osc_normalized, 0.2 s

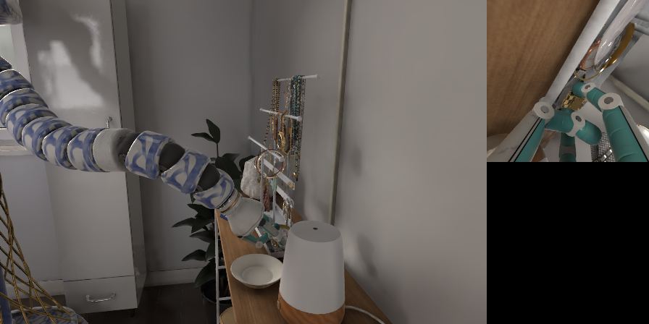R 946 -531 19, 70 3 -71, 71 3 71, 25, tips 0 28 102, 14 7 151, -15 8 150. Camera 764 -1150 370, 15 96 -23, 99 -16 0

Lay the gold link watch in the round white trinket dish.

[0.001, -0.001, 0.014, 0.000, 0.000, 0.000, 0.86, 0.000, 0.000, 0.000, 0.000, 0.000, 0.000, 0.000, 0.000, 0.000]
